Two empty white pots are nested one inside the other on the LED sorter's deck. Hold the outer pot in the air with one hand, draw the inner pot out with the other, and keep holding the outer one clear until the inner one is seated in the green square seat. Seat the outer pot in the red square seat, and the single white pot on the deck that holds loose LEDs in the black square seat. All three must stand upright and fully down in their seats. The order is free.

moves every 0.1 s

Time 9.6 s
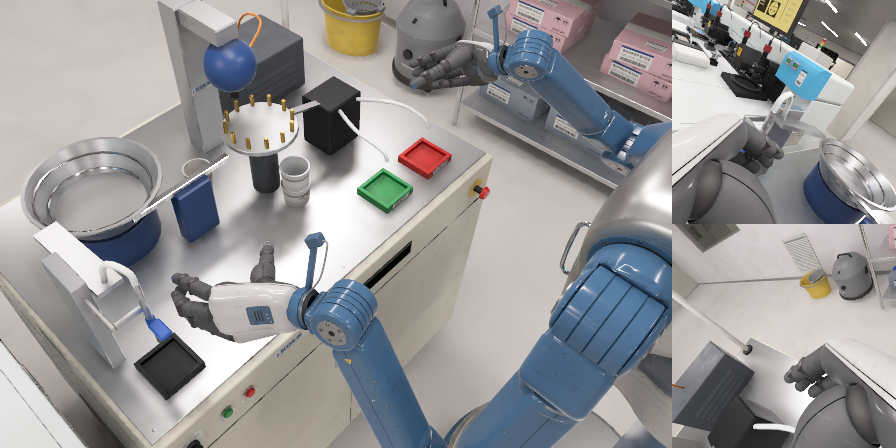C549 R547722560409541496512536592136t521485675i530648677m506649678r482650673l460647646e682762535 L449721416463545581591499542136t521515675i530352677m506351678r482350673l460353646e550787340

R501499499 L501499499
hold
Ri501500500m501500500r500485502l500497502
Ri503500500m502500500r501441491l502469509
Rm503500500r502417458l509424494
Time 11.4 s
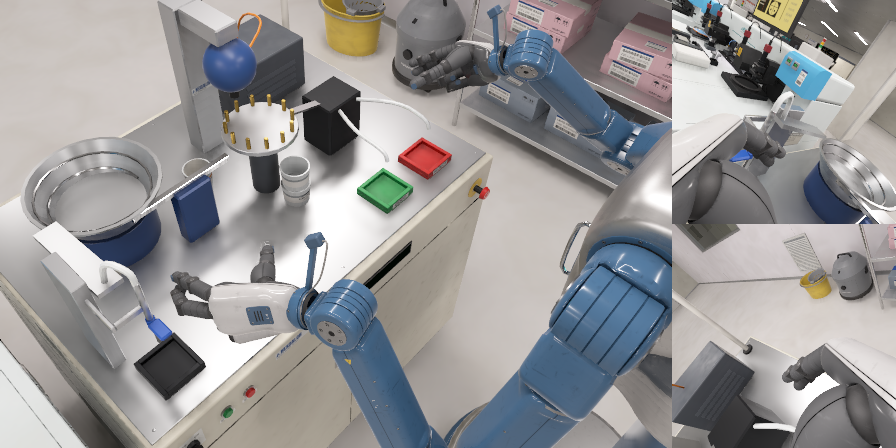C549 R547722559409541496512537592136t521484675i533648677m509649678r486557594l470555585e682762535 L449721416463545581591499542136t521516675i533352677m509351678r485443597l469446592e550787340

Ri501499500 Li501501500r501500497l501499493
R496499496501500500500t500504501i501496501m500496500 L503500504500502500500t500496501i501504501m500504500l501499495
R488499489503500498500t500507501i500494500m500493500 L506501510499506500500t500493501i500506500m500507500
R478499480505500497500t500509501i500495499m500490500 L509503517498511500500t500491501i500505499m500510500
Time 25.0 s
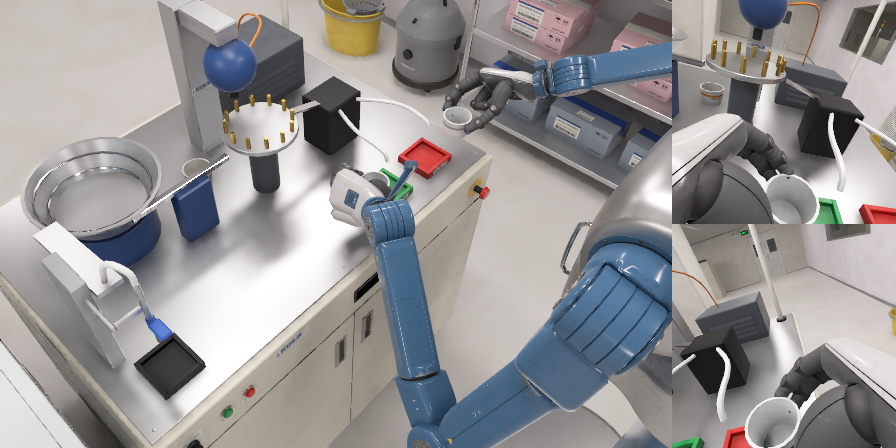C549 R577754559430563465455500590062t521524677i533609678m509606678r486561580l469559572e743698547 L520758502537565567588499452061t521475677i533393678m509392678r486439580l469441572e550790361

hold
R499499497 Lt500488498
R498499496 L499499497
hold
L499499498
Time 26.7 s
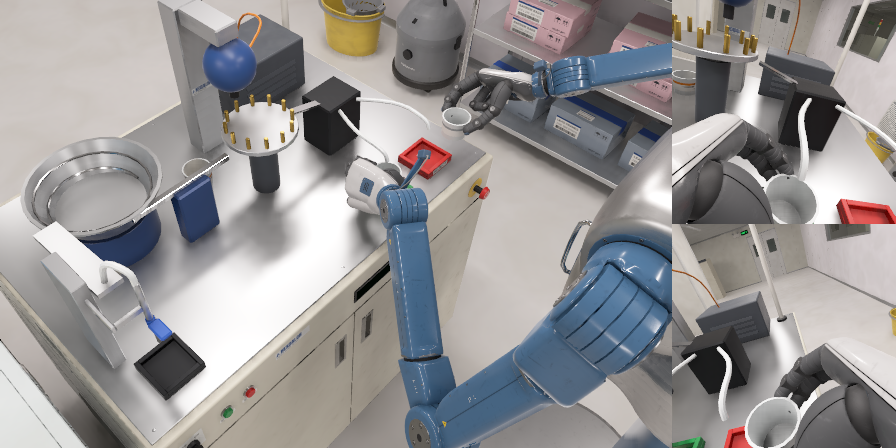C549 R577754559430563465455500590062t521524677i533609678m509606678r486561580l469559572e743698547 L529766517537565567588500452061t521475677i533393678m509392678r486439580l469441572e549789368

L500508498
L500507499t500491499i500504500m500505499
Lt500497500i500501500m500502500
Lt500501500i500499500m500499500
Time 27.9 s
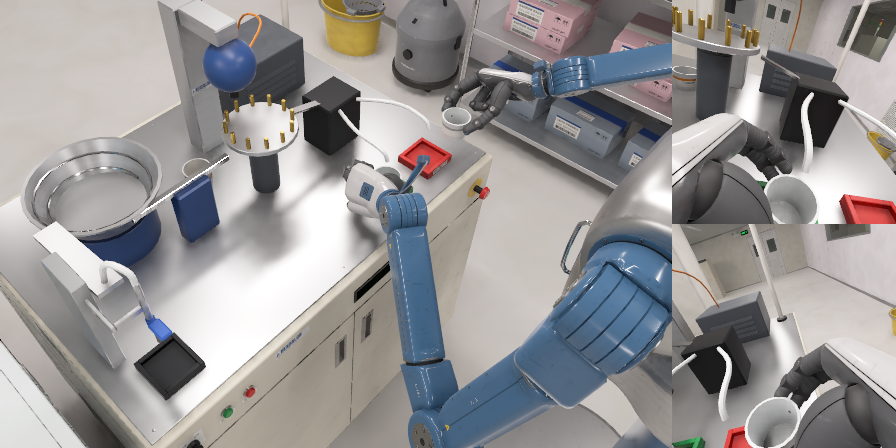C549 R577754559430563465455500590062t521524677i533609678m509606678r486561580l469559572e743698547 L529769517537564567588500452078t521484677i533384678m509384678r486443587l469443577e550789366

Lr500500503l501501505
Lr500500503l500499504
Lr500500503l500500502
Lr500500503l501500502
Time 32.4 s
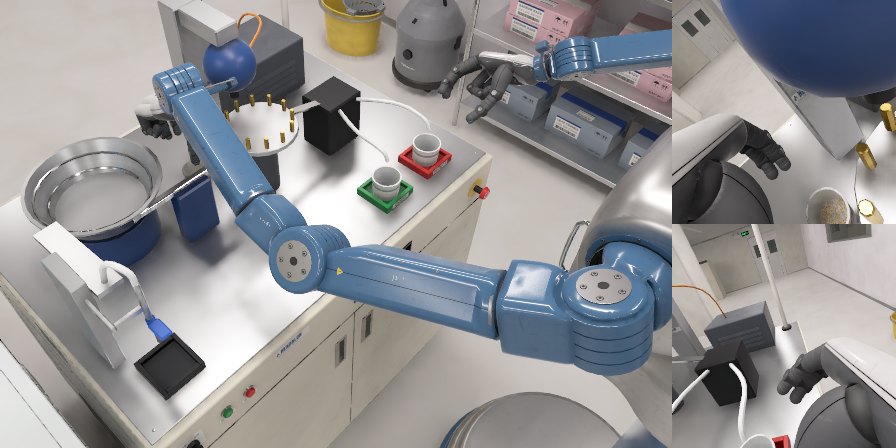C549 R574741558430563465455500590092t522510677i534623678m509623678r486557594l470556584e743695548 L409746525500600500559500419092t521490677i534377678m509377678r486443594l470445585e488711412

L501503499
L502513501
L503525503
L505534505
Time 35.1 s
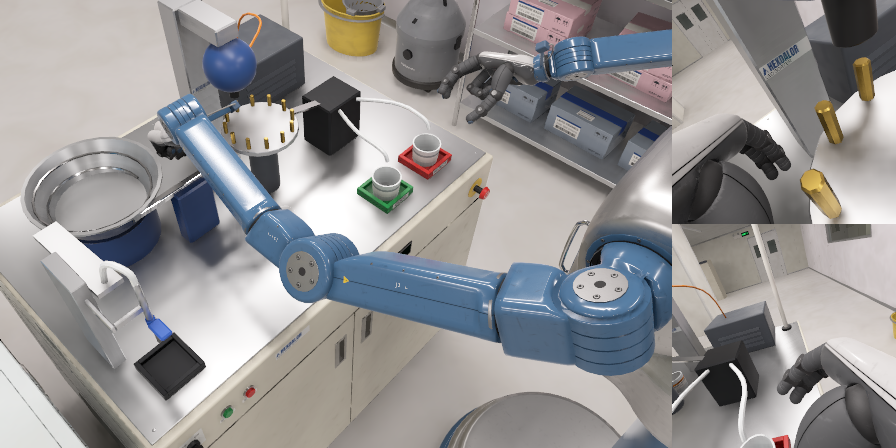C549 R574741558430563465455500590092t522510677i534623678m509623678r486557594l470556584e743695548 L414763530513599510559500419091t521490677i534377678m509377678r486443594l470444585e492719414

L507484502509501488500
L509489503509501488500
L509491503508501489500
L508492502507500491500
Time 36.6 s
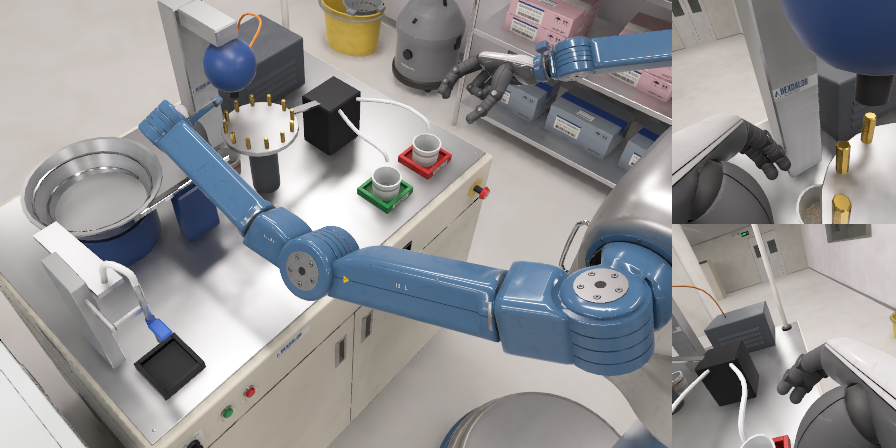C549 R574741558430563465455500590092t522510677i534623678m509623678r486557594l470556584e743695548 L420758533533591523558500419092t521490677i534377678m509377678r486443594l470444585e492717415

L505507501500499497500
L509515504500497495500
L513522506501497494500
L514522507501497495500t500498500i500502500m500502500e506504506
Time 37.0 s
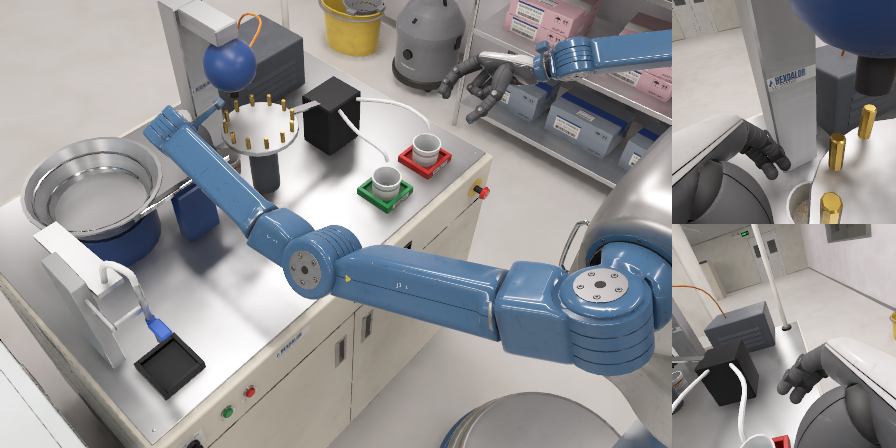C549 R574741558430563465455500590092t522510677i534623678m509623678r486557594l470556584e743695548 L423763535538589525560497420092t521490677i534377678m509377678r486443594l470444585e494719417

L513519506500497497500t500499500i500501500m500500501
L511514504500498499500t500495500i500502500m500502500r500500499l500500499
L510509503t500499500r501500500
L508507502t500499500m500501500r501500500l501500500
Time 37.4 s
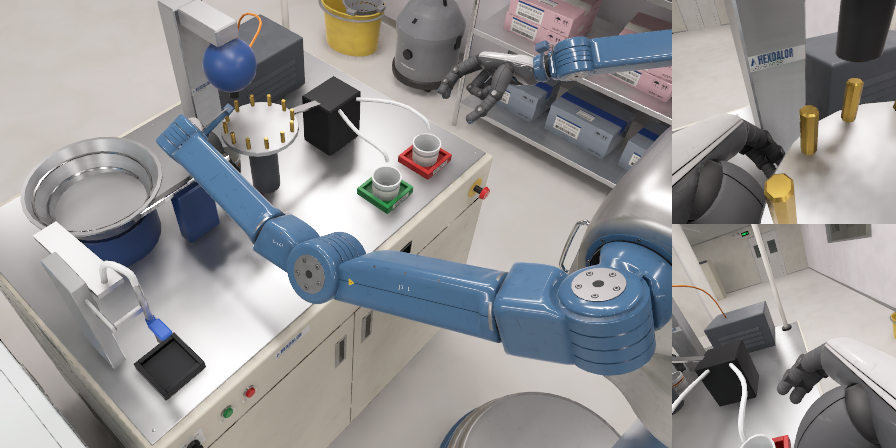C549 R574741558430563465455500590092t522510677i534623678m509623678r486557594l470556584e743695548 L427770538540588526562495422086t521487677i533379678m509379678r486443593l469444584e496723416

L505504500t500495500i500504500m500503500r500500499l501500499
Lt500499500i500502500m500501500r499500500l501500500
Lt500498500m500502500
Lt500502500l500500501
Lt500501500
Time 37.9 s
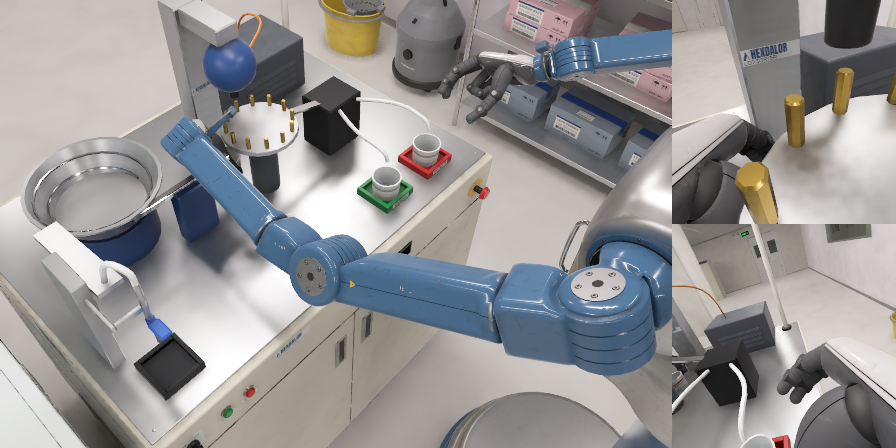C549 R574741558430563465455500590092t522510677i534623678m509623678r486557594l470556584e743695548 L429771539540588526562495422083t521485677i533381678m509382678r486443593l470444585e496724416

hold
Lt500497500i500504500m500503500
Lt500493500i500507500m500507500
Lt500490500i500510500m500509500
Lt500489500i500510500m500510500
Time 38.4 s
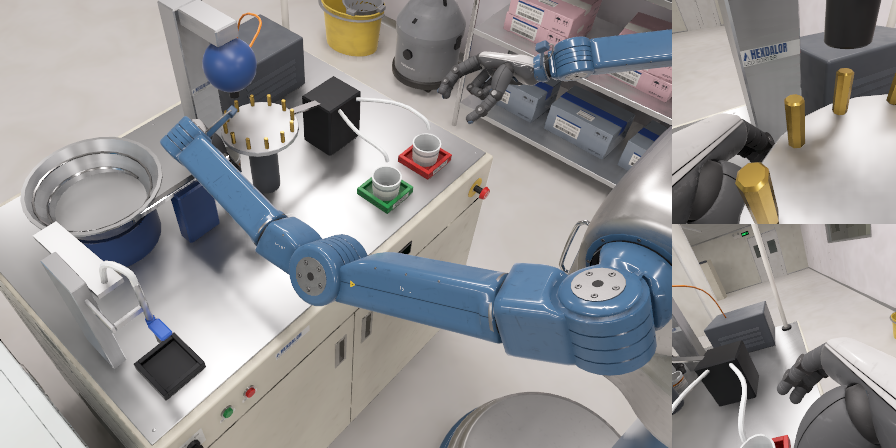C549 R574741558430563465455500590092t522510677i534623678m509623678r486557594l470556584e743695548 L429771539540588526562495422066t522477677i533390678m509390678r486443594l470444585e496724416

Lt500496500i500505500m500501500
Li500501500m500500499r500500499l500500499
L501499498t500493499i500502500m500502499r500499496l501500496
Lt501489498i499504499m500505499r500500496
Lr500500496l501499496
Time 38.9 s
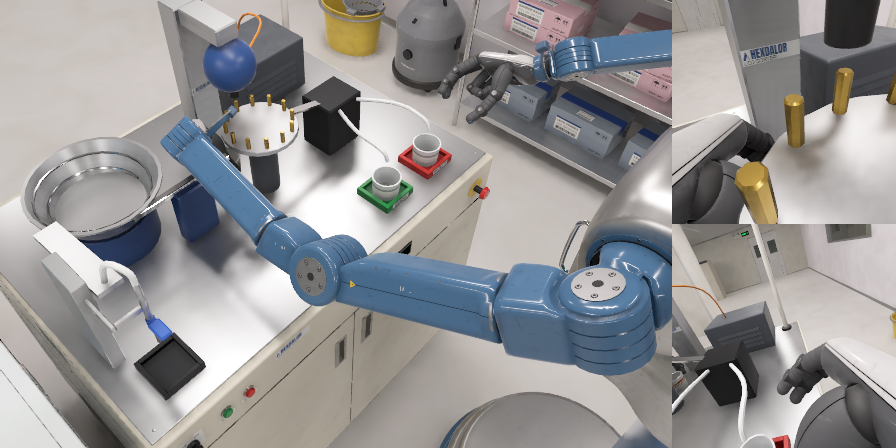C549 R574741558430563465455500590092t522510677i534623678m509623678r486557594l470556584e743695548 L429771539540588526562495422062t522475676i533391678m509391677r486443590l470444581e496724416

Lt501488498i499508499m500508499r500500496l501499496
Lr500499496
Lt500489499m500507499r500499496l500499497
Lr500499496l500499497
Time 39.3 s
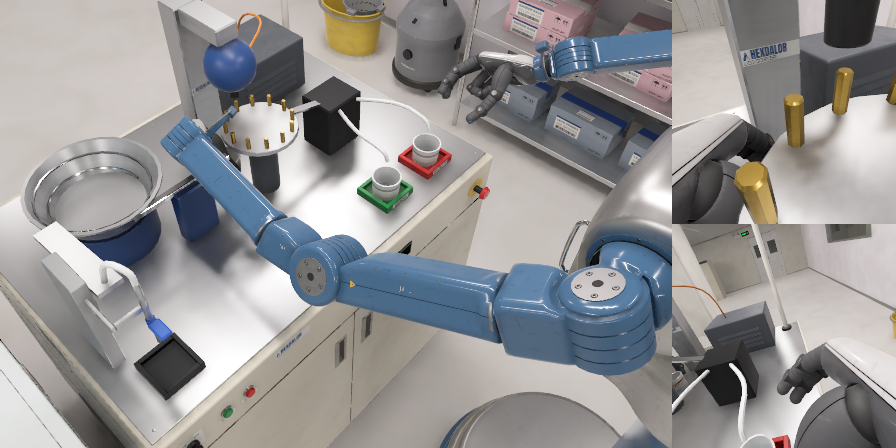C549 R574741558430563465455500590092t522510677i534623678m509623678r486557594l470556584e743695548 L429771539540588526562495422061t522475676i533393678m509393678r486442585l470442577e496724416

L498495496
L493490493t501487498i500506499r500499497l500499497
L490484491
L489482490r499498498l500499498
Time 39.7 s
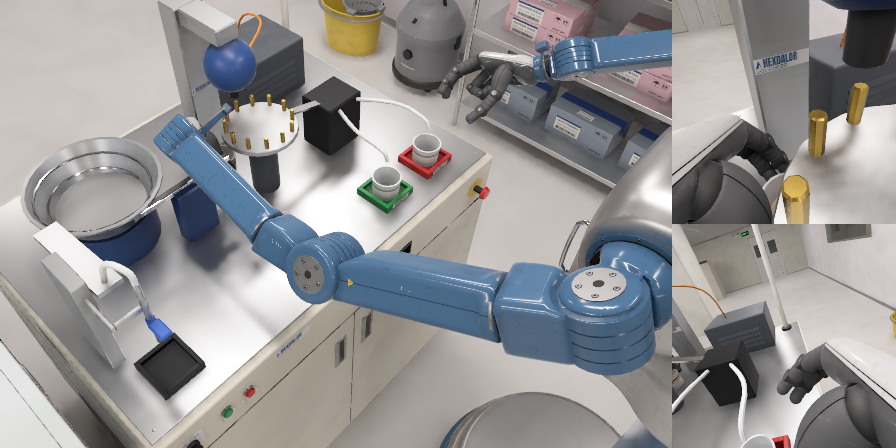C549 R574741558430563465455500590092t522510677i534623678m509623678r486557594l470556584e743695548 L425768537540588526562495422061t522475676i534393678m509393678r486441581l469441573e495722416

L490481490
L491480492
L493479494r500498499
L494479495500499500500
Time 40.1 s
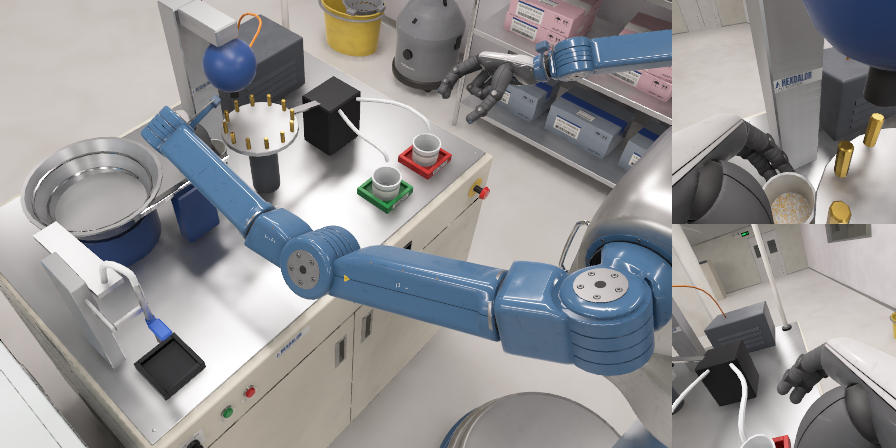C549 R574741558430563465455500590092t522510677i534623678m509623678r486557594l470556584e743695548 L421760534540588526562495422061t522475676i534393678m509393678r486439580l469441573e493718416

L494477495
L495475495
L494471492500499500500
L491463487500497500500
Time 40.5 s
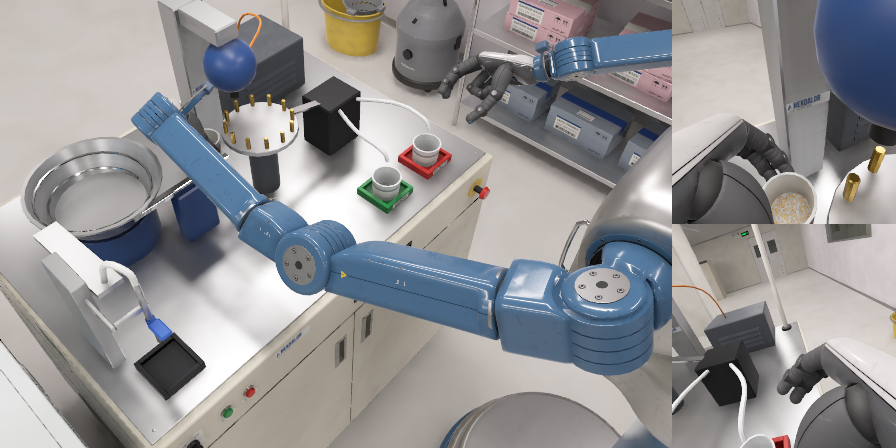C549 R574741558430563465455500590092t522510677i534623678m509623678r486557594l470556584e743695548 L419749532539588527564495423061t522475676i534393678m509393678r486439580l469441573e491713415

L490456479500496500500
L492453470500495499500
R501499498500500500500 L497456462500494499500
L503459457500494499500
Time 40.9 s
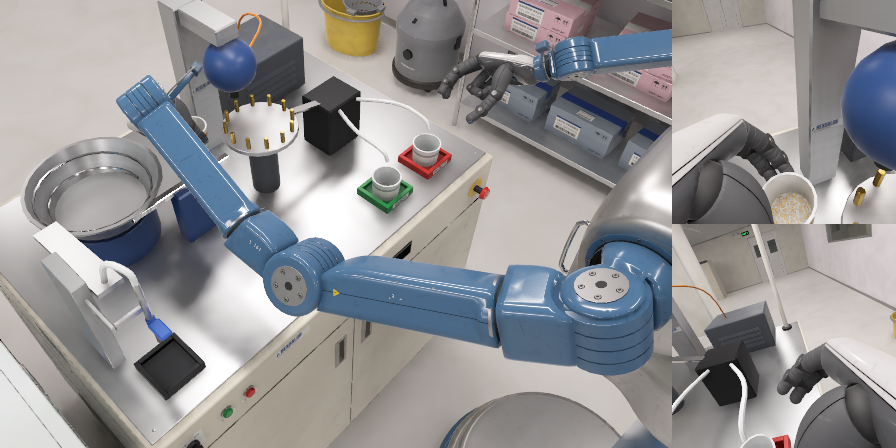C549 R574741558430563465455500589092t522510677i534623678m509623678r486557594l470556584e743695548 L416731520536588530570496429061t522475676i534393678m509393678r486439580l469441573e486714405

L510465453500494499500
L514471450500493499500e492516457
L518481447499493498500
L520489445499493498500
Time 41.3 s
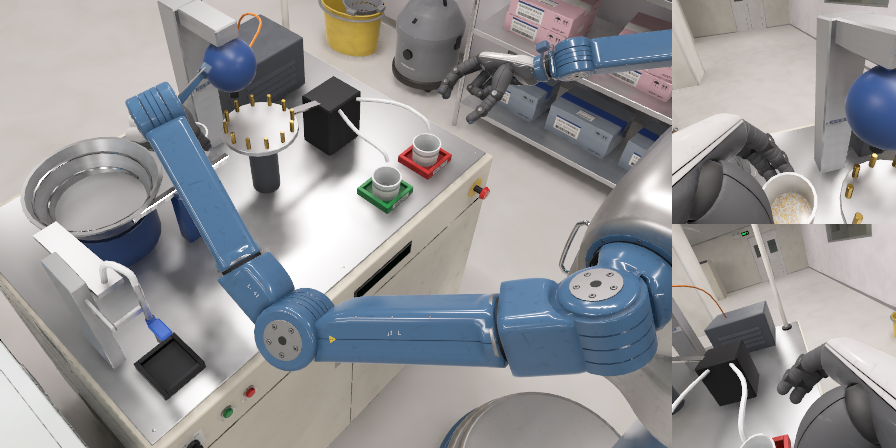C549 R574741558430563465455500589092t522510677i534623678m509623678r486557594l470556584e743695548 L422720500531588535579496438061t522475676i534393678m509393678r486439580l469441573e483723385

L521499445499494498500
L522507446499494498500
L521514447500494497500
L521519448499494497500
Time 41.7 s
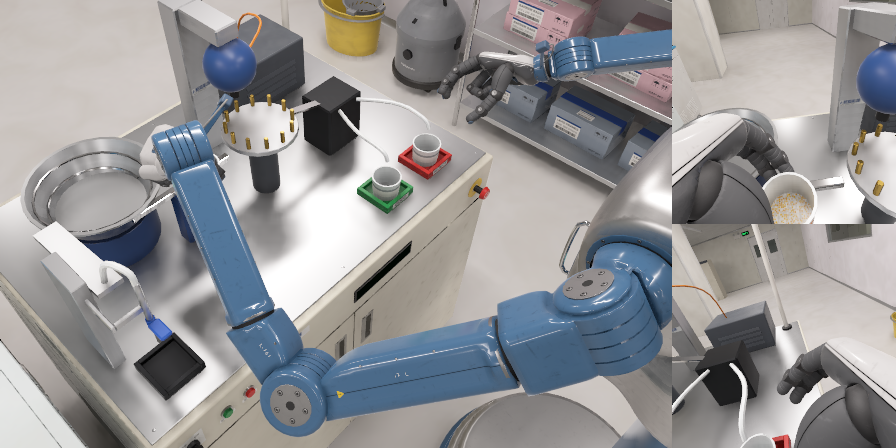C549 R574741558430563465455500589092t522510677i534623678m509623678r486557594l470556584e743695548 L430723478527588539585497448061t522475676i534393678m509393678r486439580l469441573e485734363

L520524448499495497500
L520526450499495498500
L519527450499494498500
L519528451499494498500
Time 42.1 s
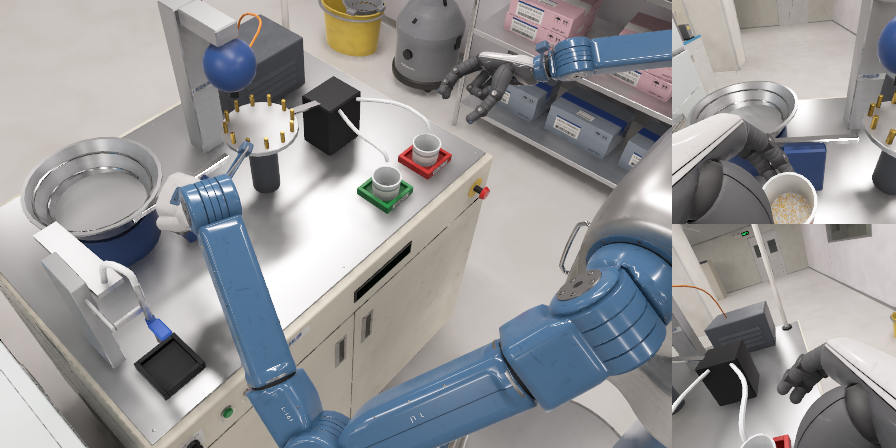C549 R574741557430563465455500589092t522510677i534623678m509623678r486557594l470556584e743695548 L438734458523588542590497457061t522475676i534393678m509393678r486439580l469441573e493743340

L519528452499494498500
L518527454499495498500
L517526455499495499500e532523469
L516526454498495499500e539534482
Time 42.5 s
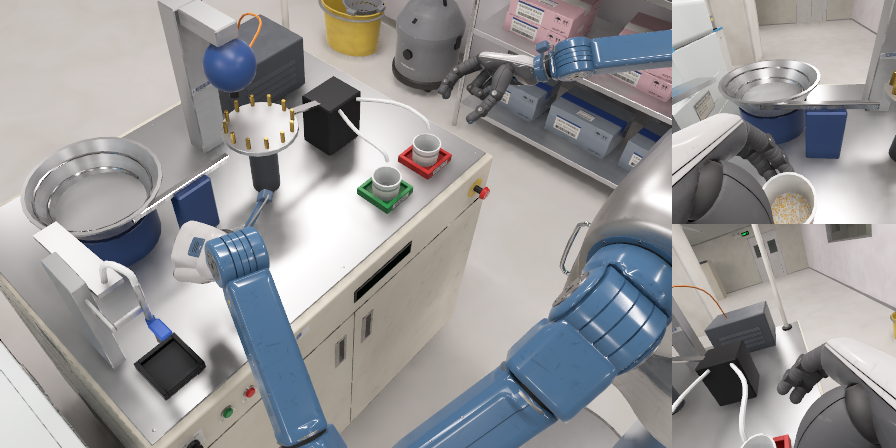C549 R574741557430563465455500589092t522510677i534623678m509623678r486557594l470556584e743695548 L445745439520588544594497465061t522475676i534393678m509393678r486439580l469441573e506751320

L516528453498494499500e541531480
L514528451498494499500
L513527449499495498500
L508525447499496499500
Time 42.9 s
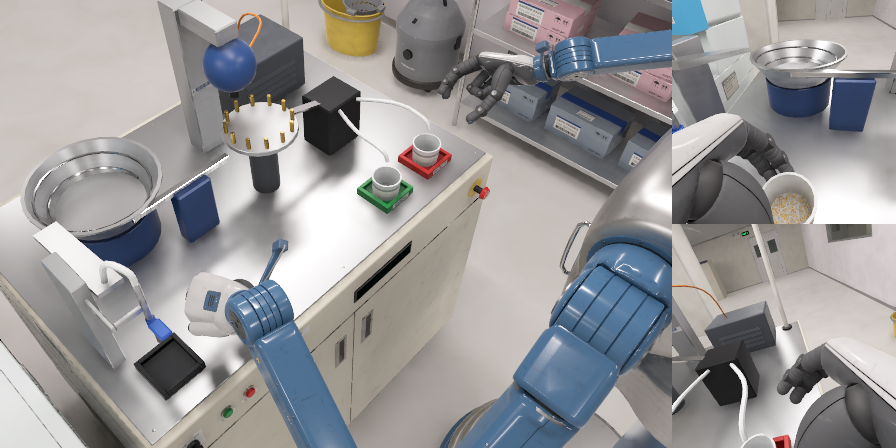C549 R574741557430563465455500589092t522510677i534623678m509623678r486557594l470556584e742696548 L450756419516587546596496474061t522475676i534393678m509393678r486439580l469441573e525762308

L503524446499497499500
L497522446498497499500
L490517446
L481511448
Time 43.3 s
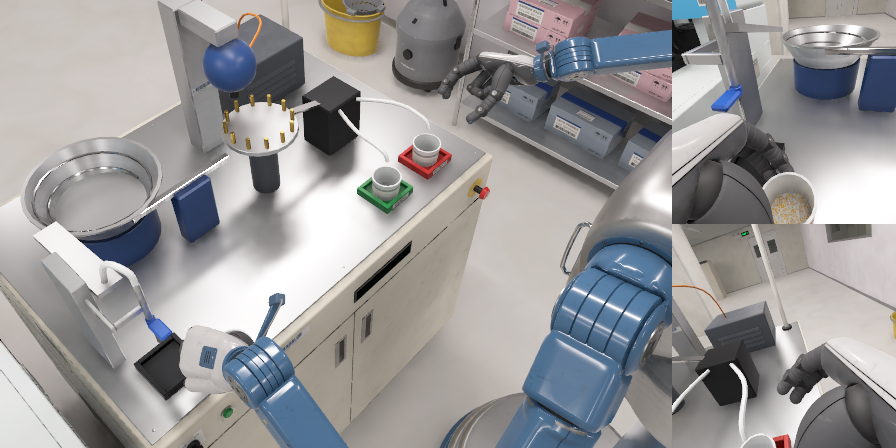C549 R574741557430563465455500589092t522510677i534623678m509623678r486557594l470556584e742696548 L448764397515588546597496477061t522475676i534393678m509393678r486439580l469441573e540764296

L471505451499501499500
L463497459499503499500
L462491468499504500500
L468489479499503501500
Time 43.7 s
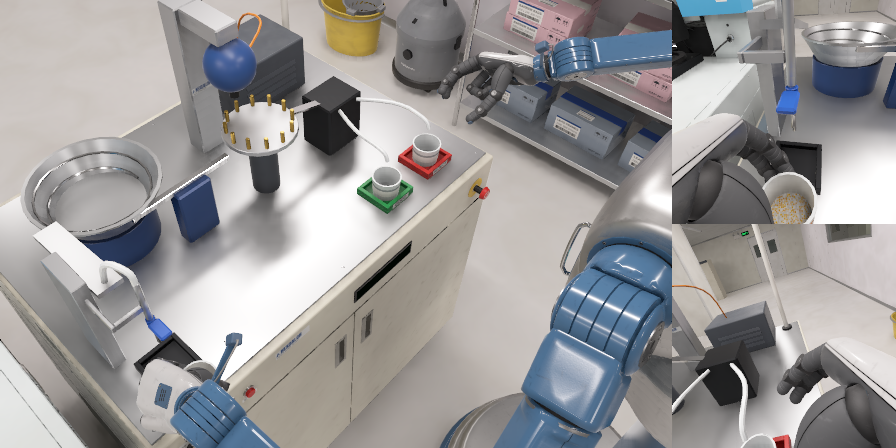C549 R574741557430563465455500589092t522510677i534623678m509623678r486557594l470556584e742696548 L433763381518588545596494472061t522475676i534393678m509393678r486439580l469441573e537758292

L479491487
L491494494499500501500
L499497498
hold
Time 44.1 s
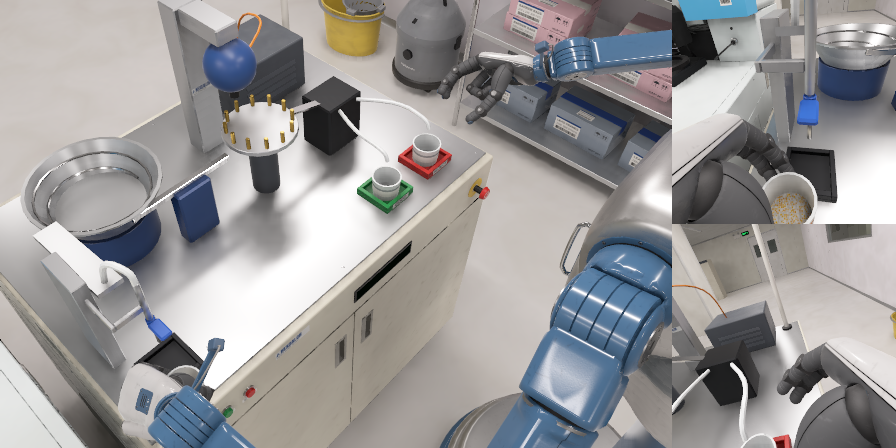C549 R574741557430563465455500589092t522510677i534623678m509623678r486557594l470556584e742696548 L429761379518588544596495472061t522475676i534393678m509393678r486439580l469441573e533755292

hold
hold
hold
L501499501
L502499502
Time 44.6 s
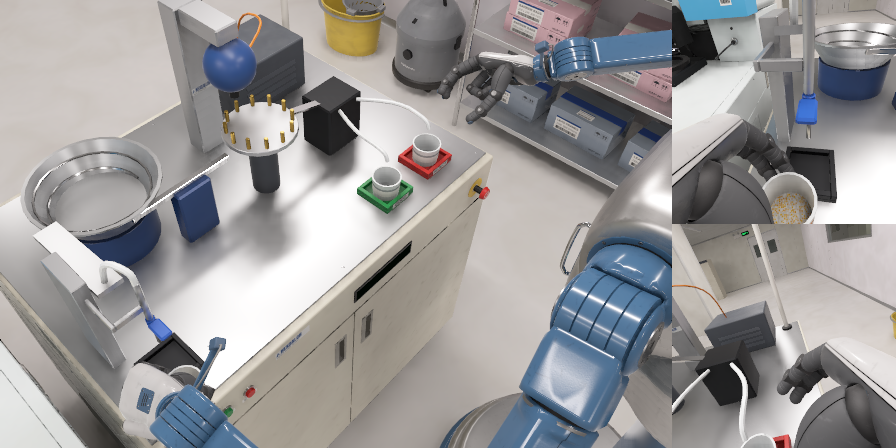C549 R574741557430563465455500589092t522510677i534623678m509623678r486557594l470556584e742696548 L429761379518588544596495472061t522475676i534393678m509393678r486439580l469441573e533755292

hold
hold
L501498500501500500500
hold
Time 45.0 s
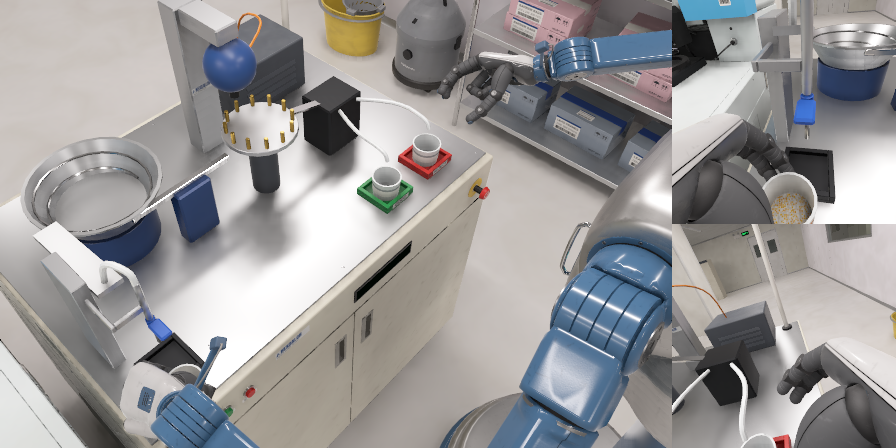C549 R574741557430563465455500589092t522510677i534623678m509623678r486557594l470556584e742696548 L429761380518588544596495472061t522475676i534393678m509393678r486439580l469441573e533756292

L498499502501501500500
L492500507502503499500
L485501513504506499500
L481502517505507499500
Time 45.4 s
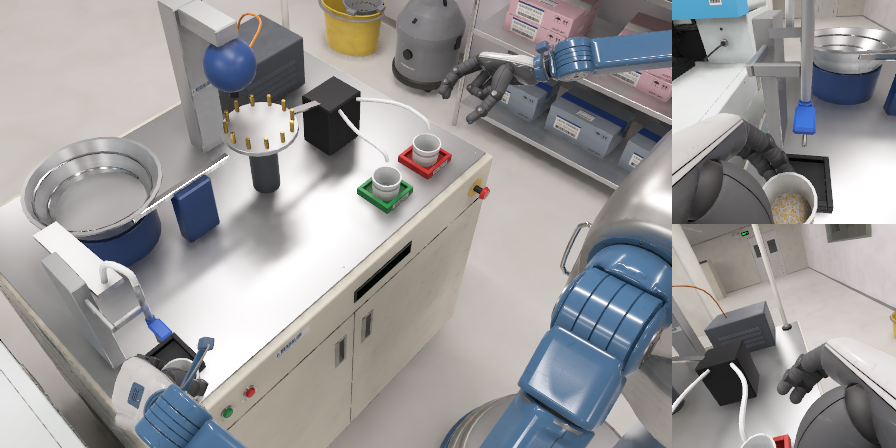C549 R574741557430563465455500590092t522510677i534623678m509623678r486557594l470556584e742696548 L425762384522586546594495466061t522475676i534393678m509393678r486439580l469441573e529755294

L480502520505507499500
L482500522503507499500
L484500522502506500500
L486500522500506501500
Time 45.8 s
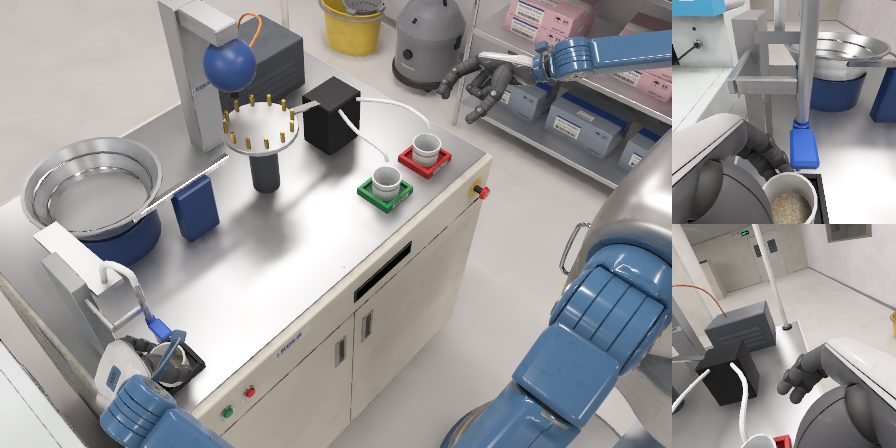C549 R574741557430563465455500589092t522510677i534623678m509623678r486557594l470556584e742696548 L417763393529583547589494456061t522475676i534393678m509393678r486439580l469441573e519751301

L489502520499505502500t502488498i499506499m500507498
L494504514498503503500
L499508508497501503500
L502508503497499503500
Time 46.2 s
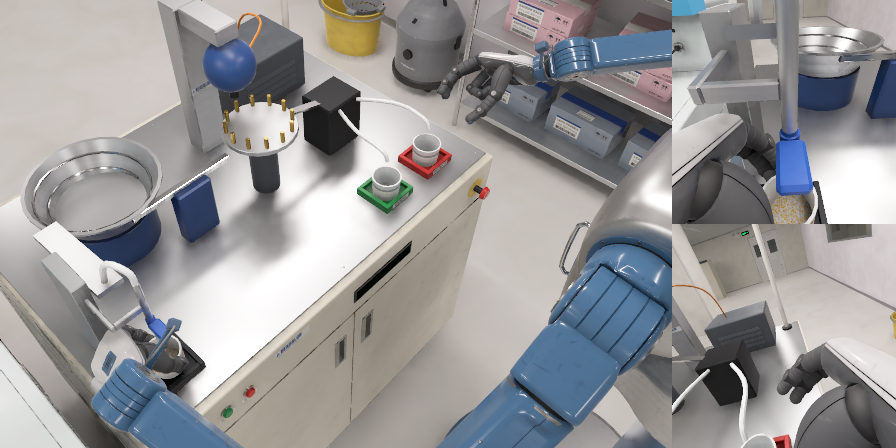C549 R574741557430563465455500589092t522510677i534623678m509623678r486557594l470556584e742696548 L415766398529586542587494452061t523476676i534393678m509393677r486439580l469441573e514749305

L502507501497499503500
L503508501
R501499500 L502506502498500501500t500492499i500504500m500504499
L502503501t500499500i500501500m500501500
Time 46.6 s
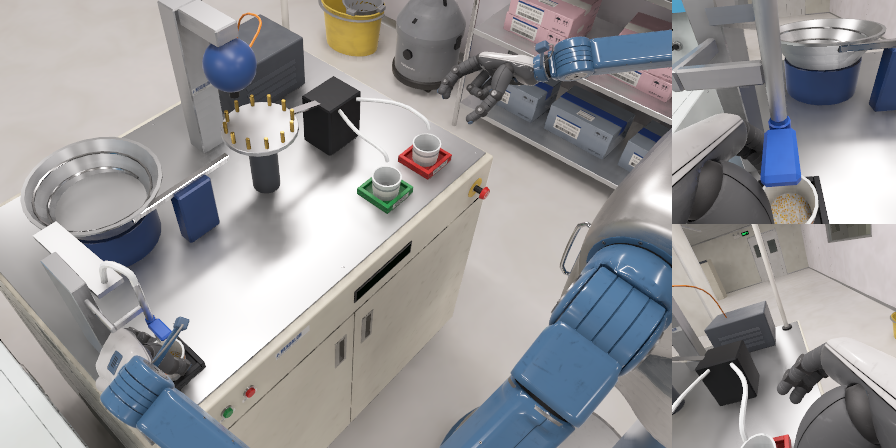C549 R574741557430563465455500589092t522510677i534623678m509623678r486557594l470556584e742696548 L415769399527588539588495452062t523476676i534393678m509394677r486439580l469441573e515750305

Lt499500500i500499500m500499500
Lt500501500i500499500m500499500
Li500499500m500499500
Li500498500m500498500
Lt500504500i500496500m500495500
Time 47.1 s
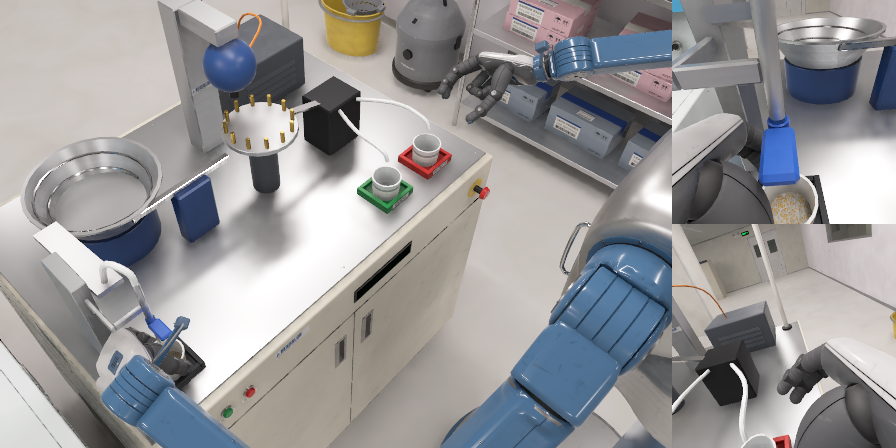C549 R574741557430563465455500589092t522510677i534623678m509623678r486557594l470556584e742696548 L415770398527588539588494452066t523478676i534391678m509391677r486439580l469441573e515750305

Lt499506500i500494500m500494500r500500504l500500503
Lt499504500r500503508l500501505
Lr500502505l502505506
Lr500504506l501503507
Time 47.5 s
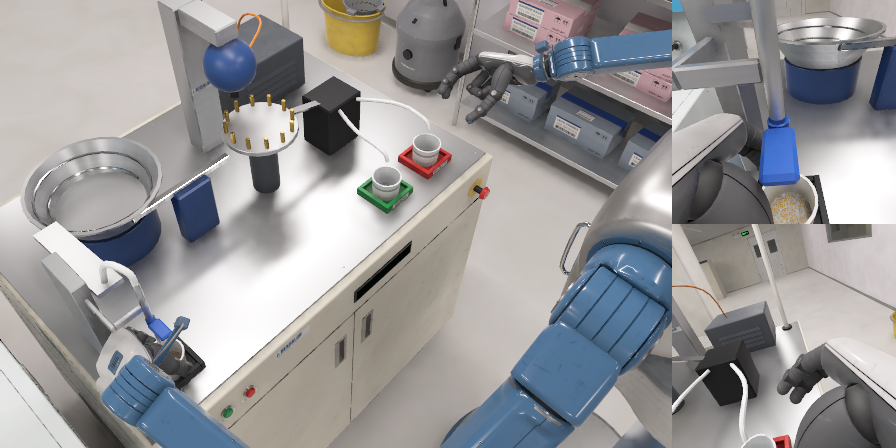C549 R574741557430563465455500589092t522510677i534623678m509623678r486557594l470556584e742696548 L415770398527588539588494452076t522483676i534385678m509386677r486441587l470444579e515750305

Lr500503505l500499504
Ll500499504
Lr500500503
hold
Lr500499502l501501501
Lm500499500
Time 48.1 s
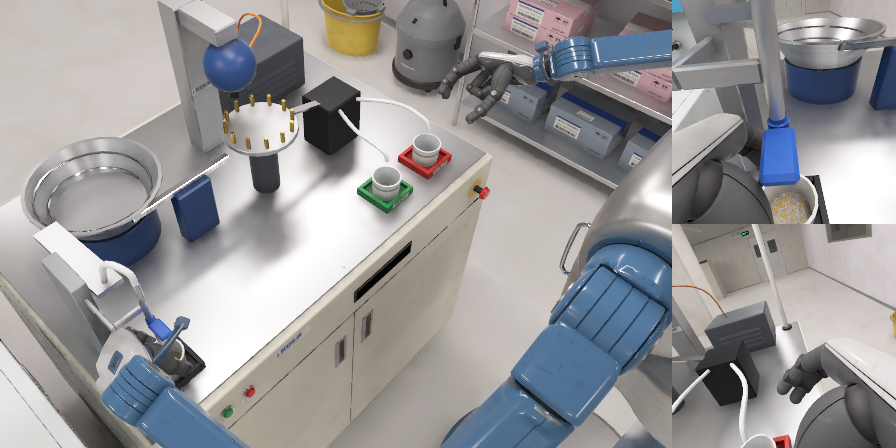C549 R574741557430563465455500589092t522510677i534623678m509623678r486557594l470556584e742696548 L415770398527588539588494452076t522483676i534385678m509385677r486443593l470445584e515750305

L501498499
hold
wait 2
L497495492501499500500t499501500i500498500m500498500
L493491484502498499500
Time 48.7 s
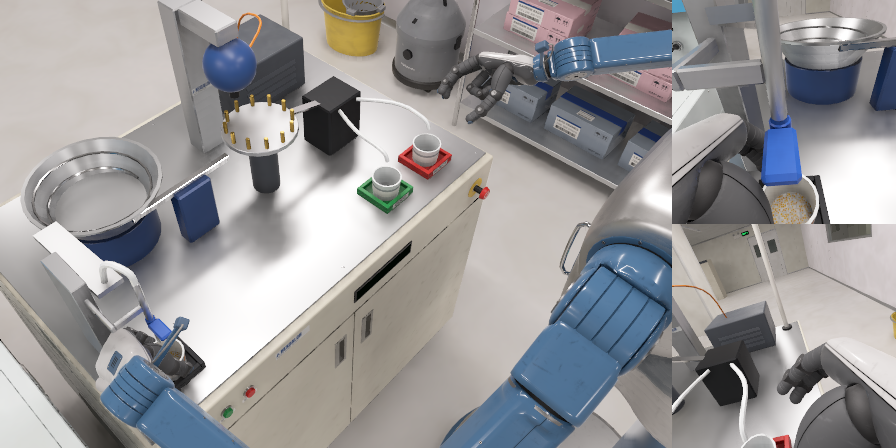C549 R574741557430563465455500589092t522510677i534623678m509623678r486557594l470556584e742696548 L414769397527588540588495453077t522483676i534385678m509384677r486443594l470445584e515750304

L490487476504497498500
L490485472505496498500
L494481467506494498500
L502477463508492497500
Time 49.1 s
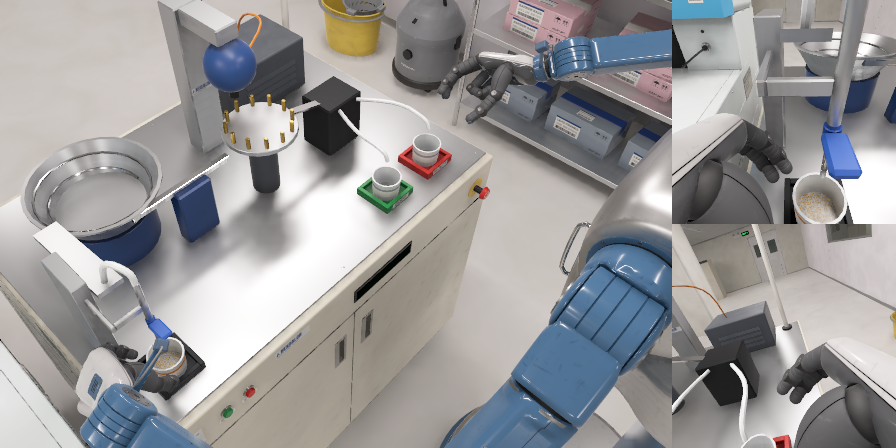C549 R574741557430563465455500589092t522510677i534623678m509623678r486557594l470556584e742696548 L410763387526584548591495458079t521484676i534384678m509383677r486443594l470445584e516749301

L515475461509490497500
L527475461509489498500
L533476463508489500500
L534478467507490500500
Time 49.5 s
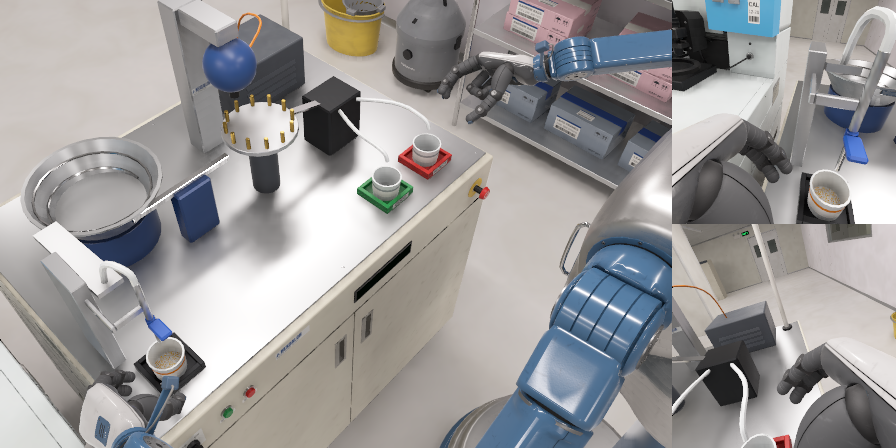C549 R574741557430563465455500589092t522510677i534623678m509623678r486557594l470556584e742696548 L418752371518576562596499473079t521484676i534384678m509383677r486443594l470445584e531756294

L528483474506492500500
L520488482504495499500
L511494491
hold
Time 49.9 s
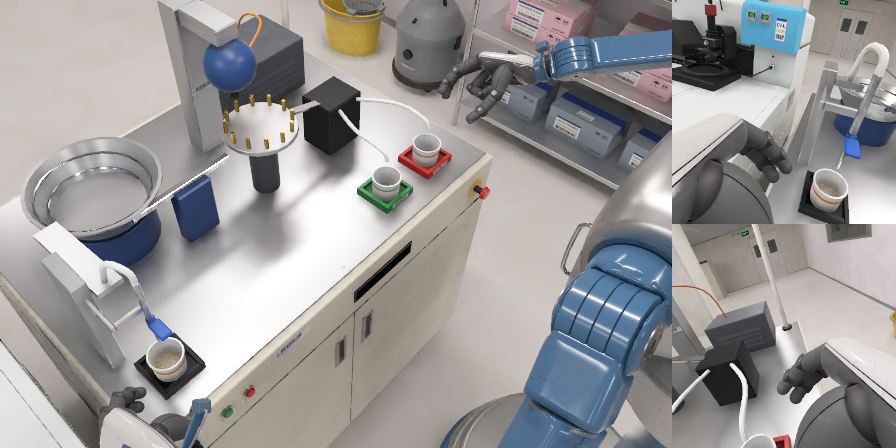C549 R574741557430563465455500589092t522510677i534623678m509623678r486557594l470556584e742696548 L427747363511572568599501483079t521484676i534384678m509383677r486443594l470445584e542761292

hold
hold
hold
hold
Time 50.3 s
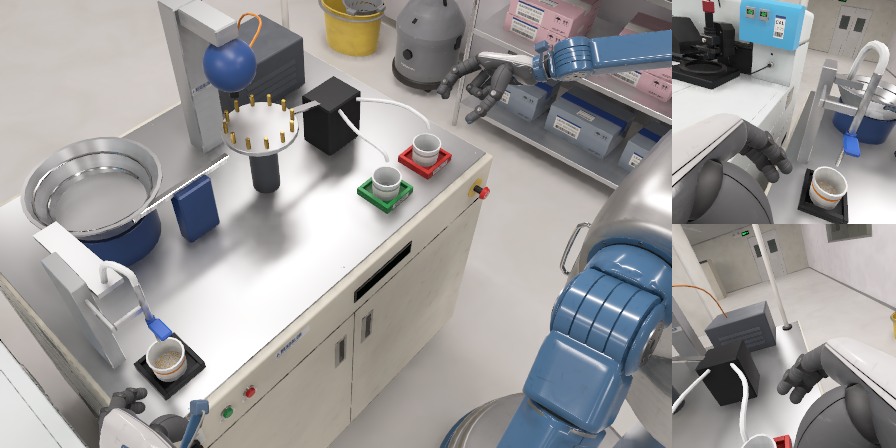C549 R574741557430563465455500589092t522510677i534623678m509623678r486557594l470556584e742696549 L427747363513572568598500482079t521484676i534384678m509383677r486443594l470445584e541761292

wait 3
L502498501
hold
hold
L501499500
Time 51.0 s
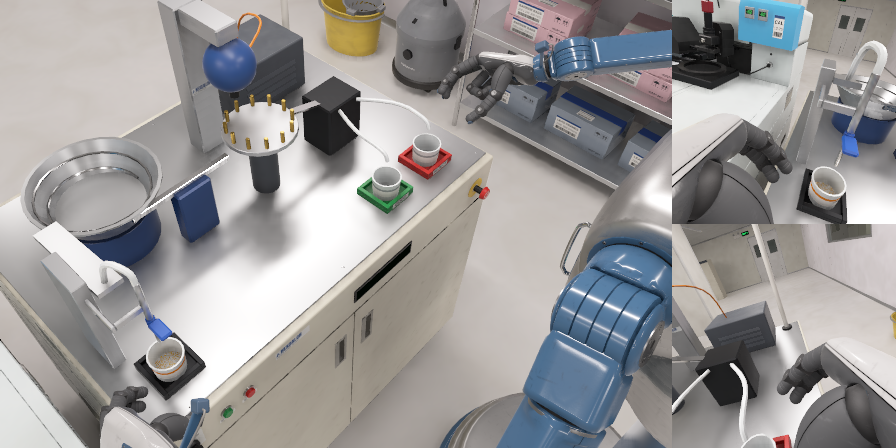C549 R574741557430563465455500589092t522510677i534623678m509623678r486557594l470556584e742696548 L427747363513572568598500481079t521484676i534384678m509383677r486443594l470445584e541761292

hold
hold
hold
hold
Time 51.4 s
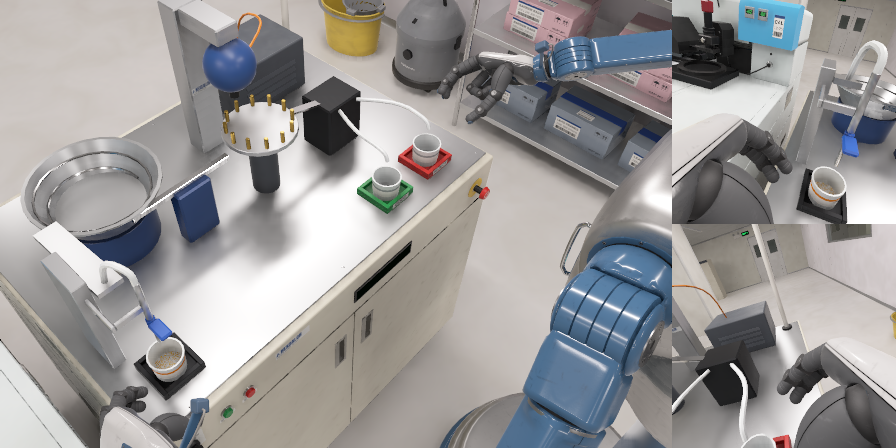C549 R574741557430563465455500589092t522510677i534623678m509623678r486557594l470556584e742696548 L427747363513572568598500481079t521484676i534384678m509383677r486443594l470445584e541761292

hold
hold
hold
hold
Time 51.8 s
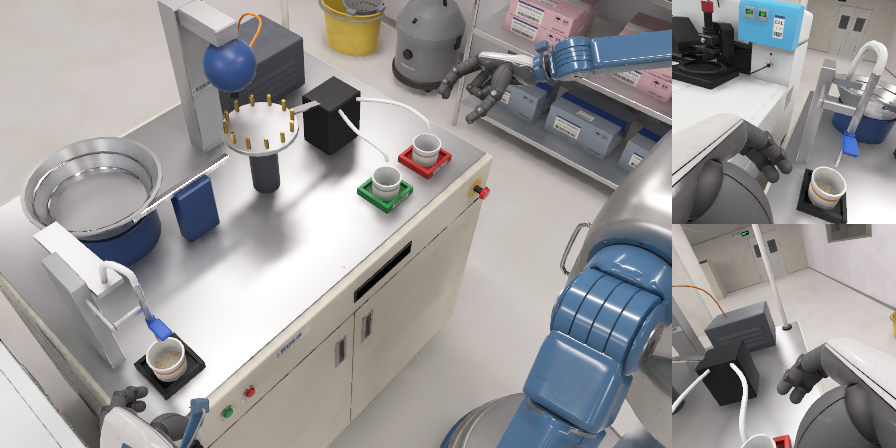C549 R574741557430563465455500589092t522510677i534623678m509623678r486557594l470556584e742696548 L427747363513572568598500481079t521484676i534384678m509383677r486443594l470445584e541761292

done
